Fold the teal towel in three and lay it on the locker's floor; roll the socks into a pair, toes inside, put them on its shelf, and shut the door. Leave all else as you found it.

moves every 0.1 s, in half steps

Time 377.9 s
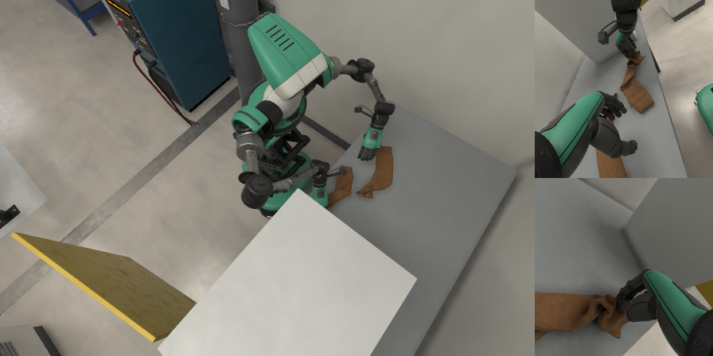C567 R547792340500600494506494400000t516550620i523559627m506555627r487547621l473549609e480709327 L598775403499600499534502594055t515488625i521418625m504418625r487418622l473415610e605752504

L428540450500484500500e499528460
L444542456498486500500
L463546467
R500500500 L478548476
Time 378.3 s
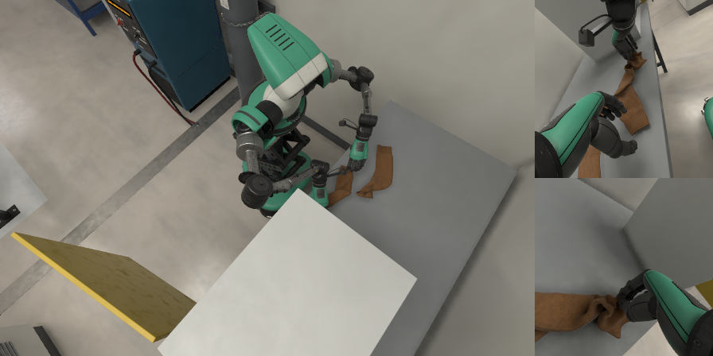C567 R547792340500600494506494400000t516550620i523559627m506555627r487547621l473549609e480708327 L584785392499600498523502597055t515488625i521418625m504418625r487418622l473415610e604758497

L489548483500500498500
L493544487
L495534488
L497524492
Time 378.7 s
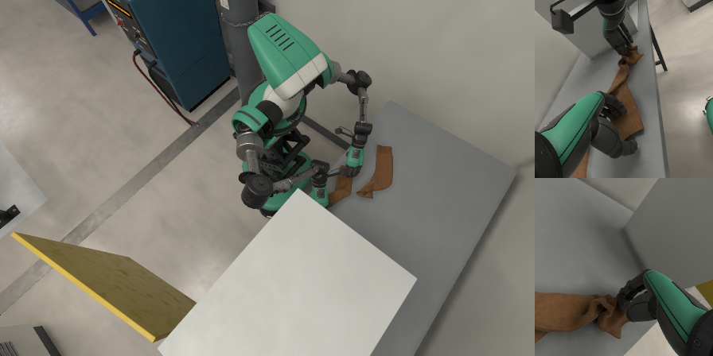C567 R547792340500600494506494400000t516550620i523559627m506555627r487547621l473549609e480708327 L582794389500600498523502597055t515488625i521418625m504418625r487418622l473415610e603762494

hold
hold
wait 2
L500500500
L500502500
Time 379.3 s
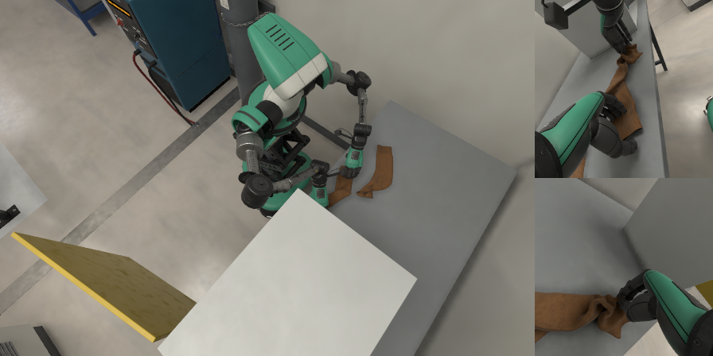C567 R547792340500600494506494400000t516550620i523559627m506555627r487547621l473549609e480708327 L582795389500600498523502597055t515488625i521418625m504418625r487418622l473415610e602762494

L500504500
L498504500
L498504500
L500504500
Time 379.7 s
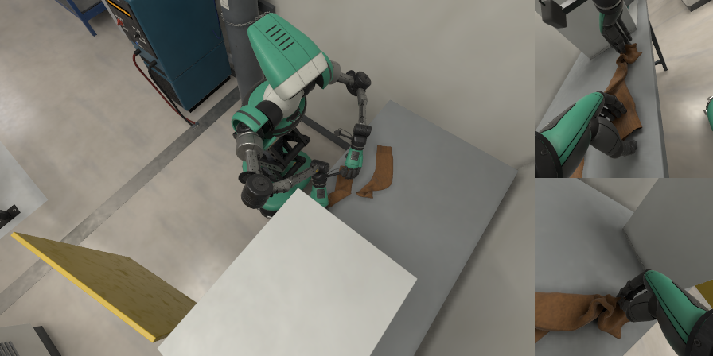C567 R547792340500600494506494400000t516550620i523559627m506555627r487547621l473549609e480708327 L582796389500600498523502597055t515488625i521419625m504419625r487418622l473415610e602763494

L500504500
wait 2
Lt500495500i500506500m500505500r500506500l500504500
Lt500489500i500511500m500511500r500511500l500510500
Lt500488500i500512500m500512500r500512500l500510500
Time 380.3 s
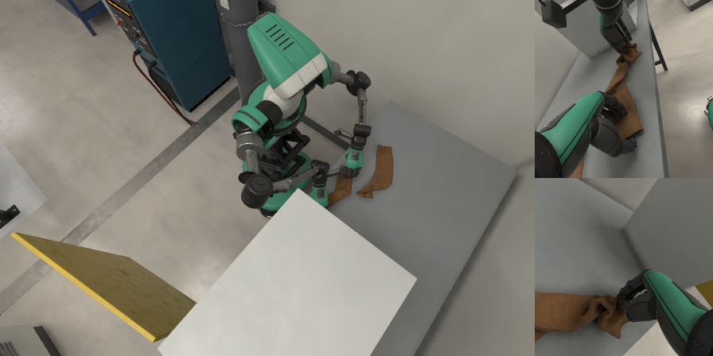C567 R547792340500600494506494400000t516550620i523559627m506555627r487547621l473549609e480708327 L582796389500600498523502597042t515483625i521426625m504426625r487426622l473423610e602763494

Lt500489500i500505500m500505500r500506499l500509500
Lt500496500i500504500m500504500r500504500l500503500
Lt500496500l500503500
Lt501484496i500509498m500505499r500505500l500506500
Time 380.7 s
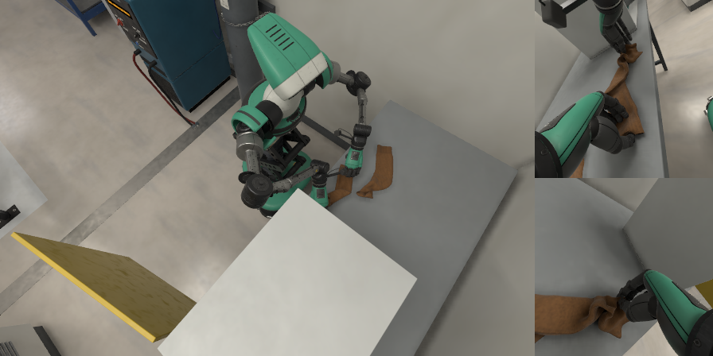C567 R547792340500600494506494400000t516550620i523559627m506555627r487547621l473549609e480708327 L582796389500600498523502597031t515477625i521431625m504431625r487431622l473428610e602763494

Lt503468488i500518495m500509497r500506500l500507500
L500502502t505459480i499524492m500513496r500506500l500506499
Lt504471484m500511496r500505500l500504499
L500502500t504478488i499517493m500508498r500504500l500504500
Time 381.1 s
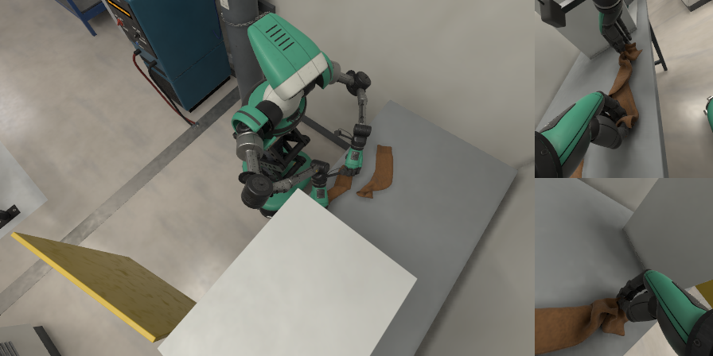C567 R547792340500600494506494400000t516550620i523559627m506555627r487547621l473549609e480708327 L582796389500600498523502597000t516453618i520440624m504442622r487439622l473437609e602763495

Lt504478488i500520492m500507498r500504500l500504500
Lt504477487i500521492m501508498r500503500l500504500
Lt504476486i499523491m501509497r500504500l500504500
Lm501509497r500504500l500503500
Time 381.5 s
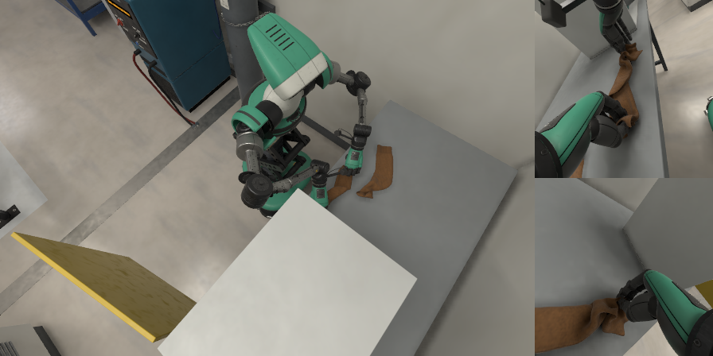C567 R547792340500600494506494400000t516550620i523559627m506555627r487547621l473549609e480708327 L582796388500600498524502597000t515452618i519440625m504443623r487444622l472442609e602763494

Lt504475485i498524490m500510496l500503500
Lr500502500
Lt505475485i501525489m500510496r500502500l500502500
Lt503474484i497526488m501509496r500502500l500502500
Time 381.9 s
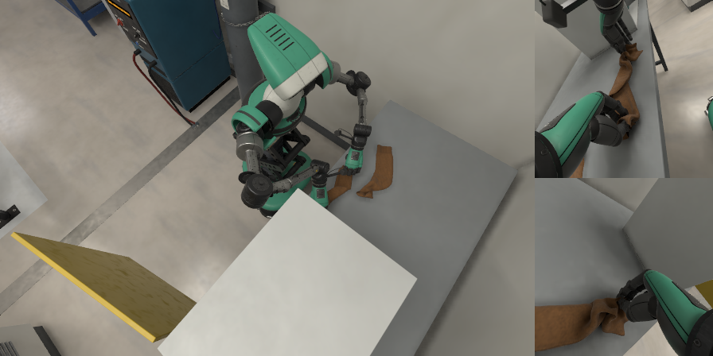C567 R547792340500600494506494400000t516550620i523559627m506555627r487547621l473549609e480708327 L582796388500600497523502597000t519451618i523440625m504447623r487447622l472445609e602763494

L498506502r500502500l500502500
Li496527488r500502500l500502500
Lt502474483m500509496
Ll500501500
Lt503473483i497528487r500501500l500501500
hold
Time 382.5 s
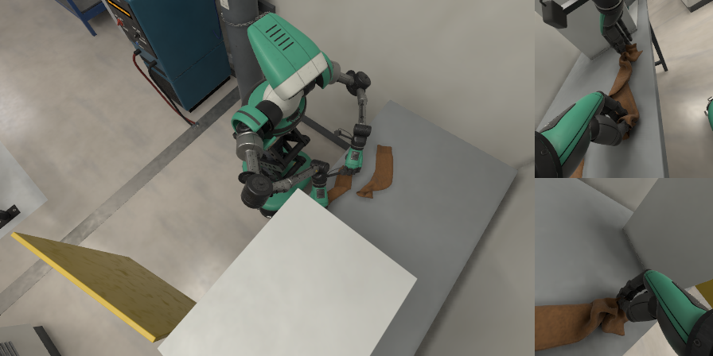C567 R547792340500600494506494400000t516550620i523559627m506555627r487547621l473549609e480708327 L582796388500600497524503597000t518450619i522440626m504448623r487449622l472447609e602763495

Ll500501500
Li498529487m501509496r500501499
Lt503473482
Lt503472482r500501500l500501500
L502506502i498530486m501509495
R504494500 L504498504m501509495r500501500
R506486502 L506488504500498500500m501510495l500501500
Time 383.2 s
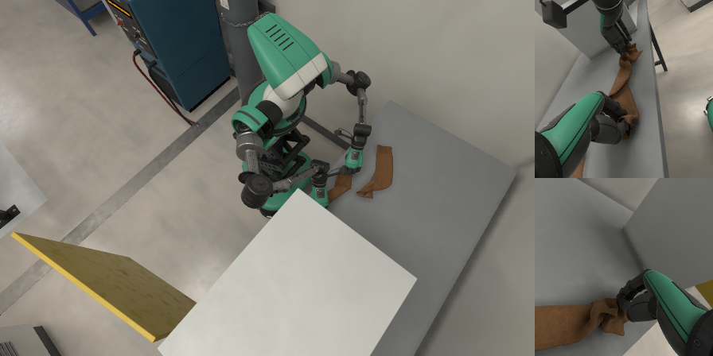C567 R547791340500600494506494400000t516550620i523559627m506555627r487547621l473549609e480708327 L582795389500600498524502597000t518449619i521440627m504449624r487451622l472449609e602763495

R512474503502498500500 L510470505498498502500t503472482
R516466505504498500500 L517452507494498502500r500501500
R529462506504496500500 L527446512i498531486
R543462509502494500500 L539448513496500500500t503472481
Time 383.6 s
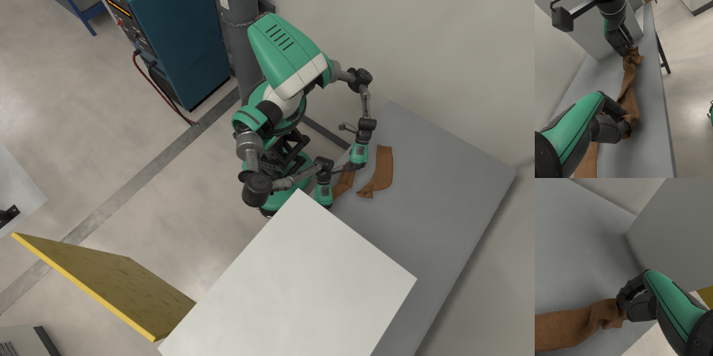C567 R551785341500600496508496400000t516550620i523559627m506555627r487547621l473549609e480706328 L586786390499600495522505597000t518449620i521440627m505449624r487452622l472450609e603760497

R561464511502490500500 L554456518l500501500
R573466512500488500500 L566462521m500511494r500501500
R581468514500486500500e558482521 L574466522
R583468515500486500500e558482523 L576468524i498532485
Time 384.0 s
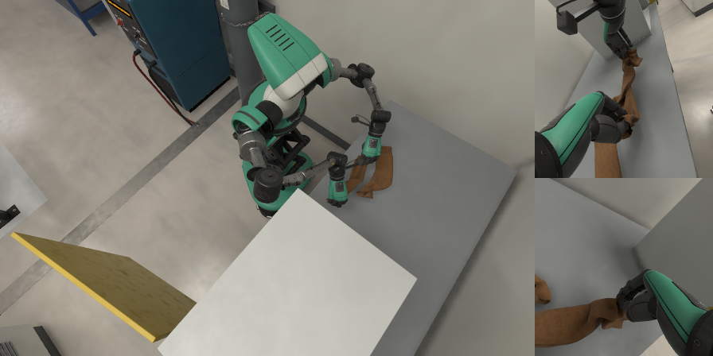C567 R564779343500600496515496401000t516550620i523559627m506555627r487547621l473549609e490703331 L598779394498600494522506597000t518449620i521440627m503452623r487453622l472450609e605755501

R583470515500486498500e558488525 L576472524
R584474517500486498500 L574476526t503472481
R584484519500486498500 L574486526
R584494519500486500500 L575498530
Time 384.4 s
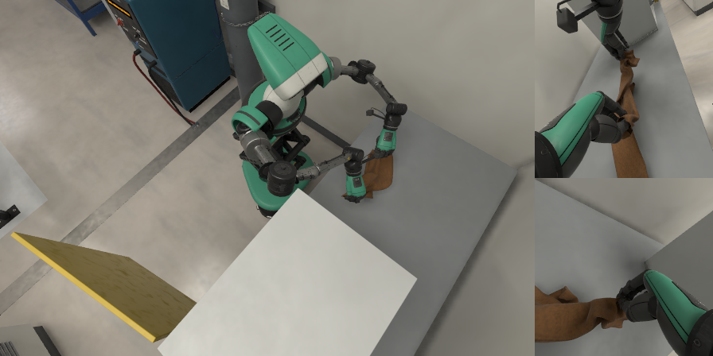C567 R584774347500600496526496403000t516550620i523559627m506555627r487547621l473549609e501702336 L615775400498600494523506597000t518448619i521440627m503453622r487453622l472451609e606751503

R586502521500484498500 L577508532
R586508521500484498500e559510535 L577514532
R584510521500486498500 L575518532
R580512522500486498500 L569518533
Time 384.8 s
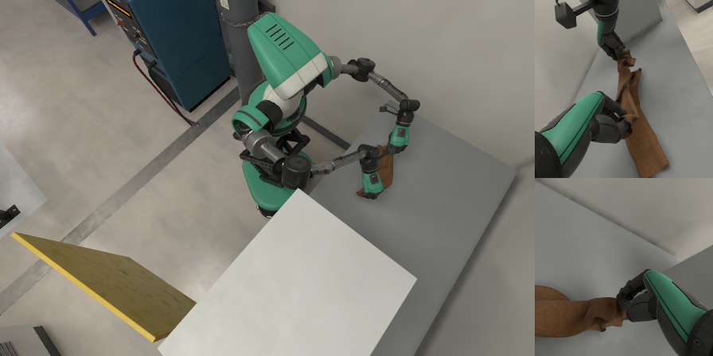C567 R601775351501600497536497407000t516550620i523559627m506555627r487547621l473549609e514704343 L630778406498600494523506597000t518448619i521440627m503453622r487453622l472451609e606750505

R562520519500488498500 L553524530
R539528517500492498500 L536530523
R513538513500496498500 L511538517
R493544511 L491542513
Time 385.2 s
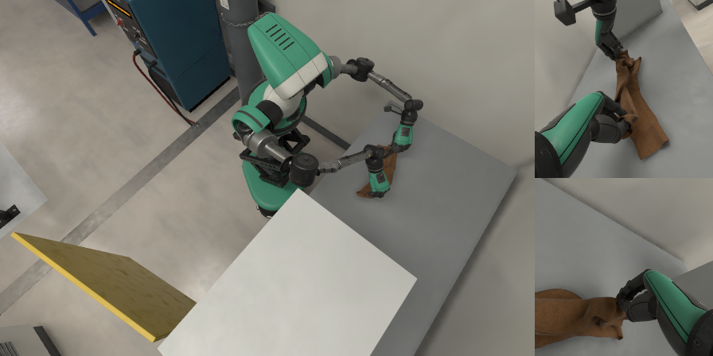C567 R608780355501600497540497408000t516550620i523559627m506555627r487547621l473549609e521709347 L637783410498600494523506597000t518448619i521440627m503453622r487453622l472451609e605751507

R483546509 L481544512500500500500
R481542508e500510496 L481542510
R484532505 L487532507
R490520505 L490520505
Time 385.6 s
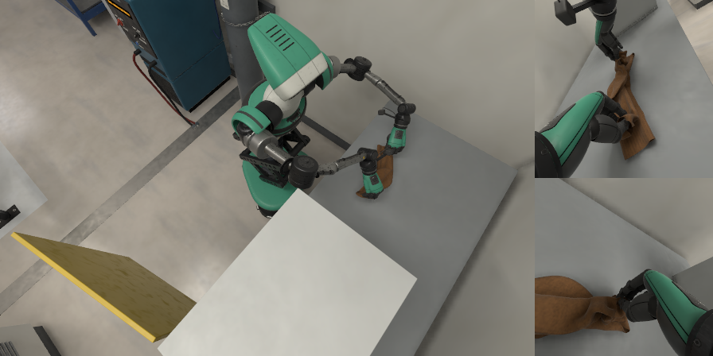C567 R605789356502600497540497409000t516550620i523559627m506555627r487547621l473549609e521712346 L633792412498600494523506597000t518448619i521440627m503453622r487453622l472451609e603753510

L496508502
R498504500
L498500500
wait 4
Rt504526484i496473488m499487493r500502500l500501500 Lt502476485i498529487m502504497r500499500l500499500
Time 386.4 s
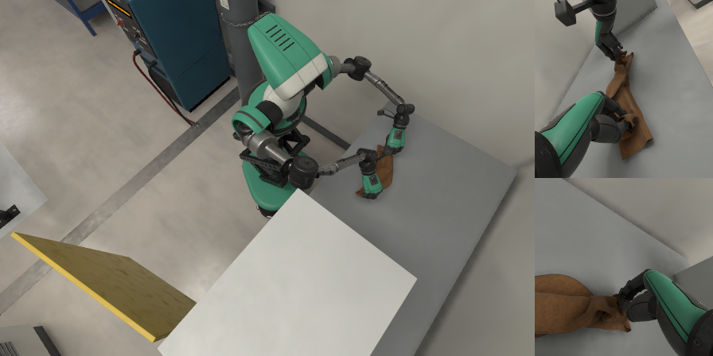C567 R605790356502600497540497409000t516550620i523559627m506555627r487547621l473549609e521712346 L633793412498600494523506597000t518448619i521440627m503453622r487453622l472451609e602753511

Rt502510495i497484493m499494496r500506501l499506500 Lt499492496i499518493m501498500r500494500l500495500
Rt500491502i498496497m499502498r500508500l500510500 Lt497511503i499506497m500491502r500489501l500493500
Rt500486504i498499498m501504499r501508500l500508500 Lt496516505i499502498m500490502r500490500l500491500
Rt500483505m501504499r500507500l500506500 Lt495519506i500503498m500489503
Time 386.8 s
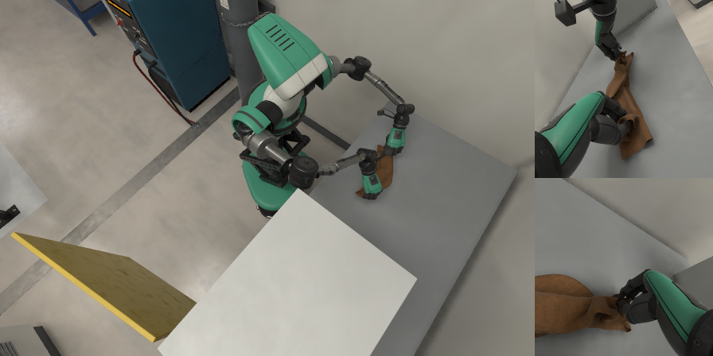C567 R605790356502600497540497409000t515547621i522559626m503556626r487553621l472557609e521712346 L633793412498600494523506597000t518452621i521440626m504448624r487445622l472445609e602753511

Rt500487504i499499500m500502500r500504500 Li500502499m500495501r500499500
Rt500493501i500504500m500504500r500505500l500505500 Lt499507500i500496500m500495500r500496500l500495500
Rt500498499r500504500 L500498500t500502499m500497500
Rt500500499 Lm500498500
